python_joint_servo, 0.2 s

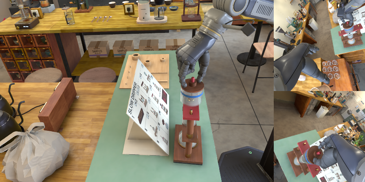R joints -68 83 62 63 -70 -73 -1, 566 141 1216, 1 0 -100, 98 19 1, 20, tips 15 22 124, 15 72 125, 7 42 67, -10 40 60, -22 40 54. L joints 92 94 -42 110 98 -98 22, 362 369 1349, 0 0 -100, -100 0 0, 96, tips 15 12 123, 21 -106 124, 4 -106 125, -13 -107 122, -28 -104 102. Torso joints 737. Base. Camera 827 661 1613, -14 -79 -60, -97 24 -8
right.servo_j([-1.185, 1.446, 1.091, 1.101, -1.218, -1.275, -0.012])
right.gripper.move(0.020)
right.move_thumb(0.015, 0.022, 0.124)
right.move_index(0.015, 0.072, 0.125)
right.move_middle(0.007, 0.042, 0.067)
right.move_ring(-0.010, 0.040, 0.060)
right.move_little(-0.022, 0.040, 0.054)
left.servo_j([1.607, 1.638, -0.740, 1.920, 1.706, -1.717, 0.379])
left.gripper.move(0.096)
left.move_thumb(0.015, 0.012, 0.123)
left.move_index(0.021, -0.106, 0.124)
left.move_middle(0.004, -0.106, 0.125)
left.move_ring(-0.013, -0.107, 0.122)
left.move_little(-0.028, -0.104, 0.102)
torso.move(0.737)
base.move(0.000, 0.000, 0.000)

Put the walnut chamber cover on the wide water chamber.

right.servo_j([-1.186, 1.445, 1.091, 1.103, -1.218, -1.274, -0.012])
right.gripper.move(0.024)
right.move_thumb(0.016, 0.019, 0.124)
right.move_index(0.015, 0.072, 0.126)
right.move_middle(0.006, 0.043, 0.073)
right.move_ring(-0.010, 0.041, 0.062)
right.move_little(-0.021, 0.039, 0.058)
